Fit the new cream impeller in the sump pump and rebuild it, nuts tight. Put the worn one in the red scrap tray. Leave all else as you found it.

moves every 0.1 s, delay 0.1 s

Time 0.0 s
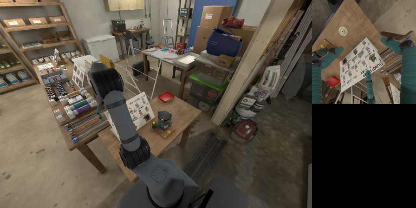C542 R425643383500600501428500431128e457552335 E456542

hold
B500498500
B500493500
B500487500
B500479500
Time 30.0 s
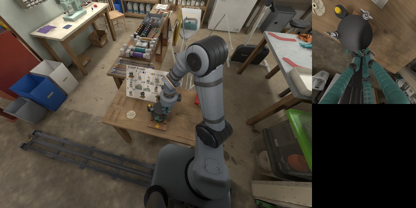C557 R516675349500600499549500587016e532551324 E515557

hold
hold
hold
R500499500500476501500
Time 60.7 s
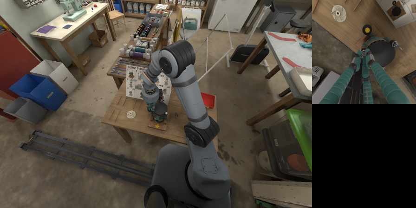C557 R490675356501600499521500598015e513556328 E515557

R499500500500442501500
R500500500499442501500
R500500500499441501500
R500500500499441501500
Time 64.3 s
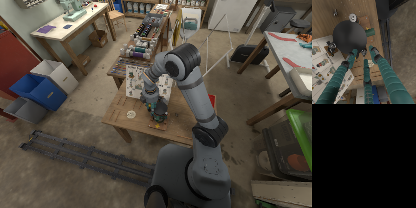C557 R490675356500600499509499400045e517558327 E515557

R499500500501559499500
R500500500501559500500
R500500500501558500500e502501499
R501500500500559500500
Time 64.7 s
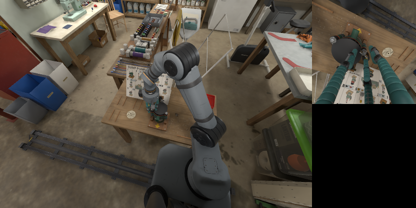C557 R490675356500600500429500429045e517557327 E515557

R501500500500558500500
R500500500500558499500
R499500500500558499500
R499500500500559499500
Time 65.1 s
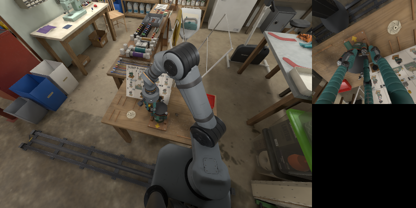C557 R490675356500600499400500508045e516557327 E515557

R500500500501558500500
R500500500501559500500
R500500500501558499500
R500500500500558499500
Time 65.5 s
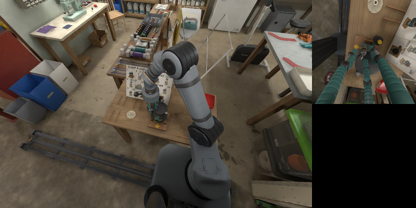C557 R490675356500600500442500582045e515556327 E515557

R500500500500559499500
R500500499500559499500
R499500498501555499460
R499500499501534500460
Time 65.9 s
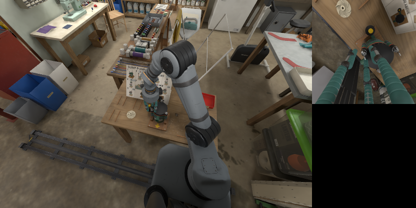C557 R490675356500600499525501597045e514556328 E515557

R500500500500512500460
R501500500500502500460
hold
hold
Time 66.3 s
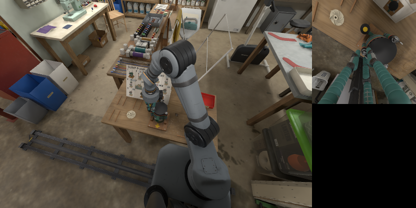C557 R490675355500600499545501589021e513555327 E515557

hold
hold
hold
hold
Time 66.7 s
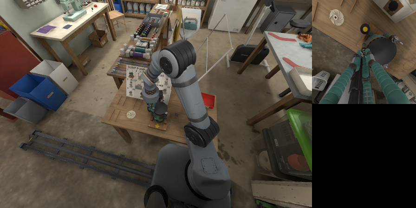C557 R490675355500600500544500590016e513555327 E515557

hold
hold
R499499501499475500500
R500499501499451501500
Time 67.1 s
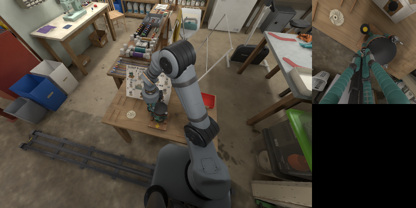C557 R490675355500600500541500591015e513555327 E515557

R500499501499441501500
R500499501499441501500
R500499501499440501500
R500499501499441501500
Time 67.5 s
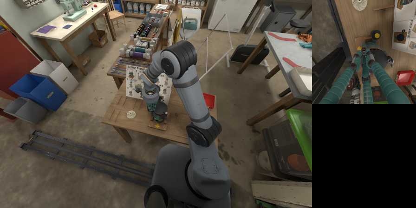C557 R490675355501600501458500591015e514556327 E515557

R500499501498441501500
R500499501498441501500
R500499501498441501500
R499499501498440500500
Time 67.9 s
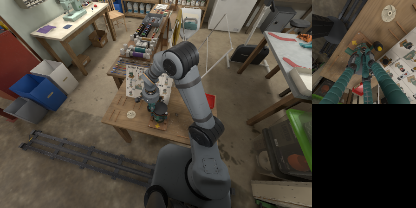C557 R490675356500600501404500527015e516556327 E515557

R499499501499441500500
R500499501499440500500
R500499501499440500500
R500499501499441500500
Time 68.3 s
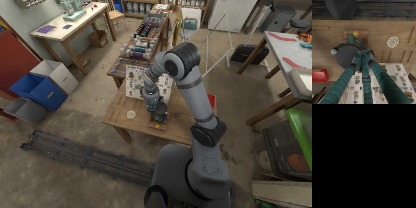C557 R490675356499600500418500443015e517557327 E515557

R500499501500441500500
R500499501500441500500
R500499501500440500500
R500499501500440500500
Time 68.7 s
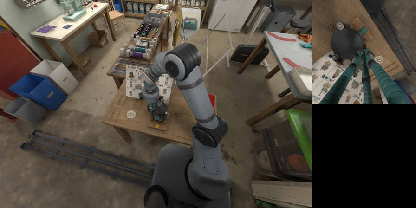C557 R490675356500600500491499400015e518558327 E515557

R500499501500441500500
R500499501500441501500
R500499501500441501500
R500499501500441501500
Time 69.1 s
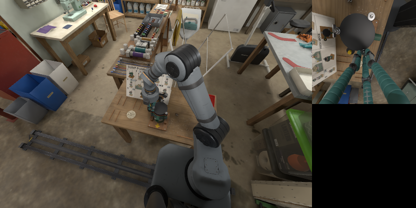C557 R490675356500600500570500429015e518558327 E515557

R500499501499441501500
R500499501499444501529
R500499501500465501500
R500499501500486501500
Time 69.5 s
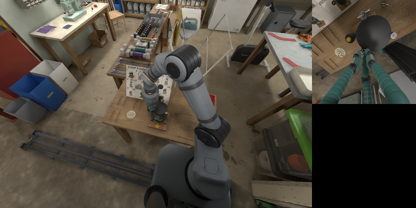C557 R489674356500600500600500502018e518559327 E515557

hold
hold
hold
R500501500500504500500
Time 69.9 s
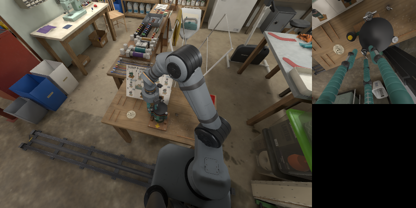C557 R489674356500600500600500507044e519558327 E515557

R501501500500525500500
R501500500500546499500
R501499500500556499500
R500500500500559500500
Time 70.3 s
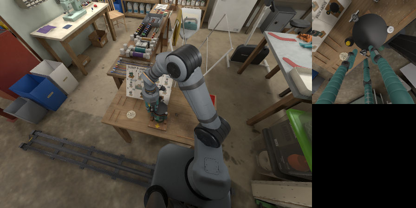C557 R490674356500600500593500462044e518558327 E515557

R500500500500559500500
R500500500500559499500
R500500500500558499500
R500500500501559499500
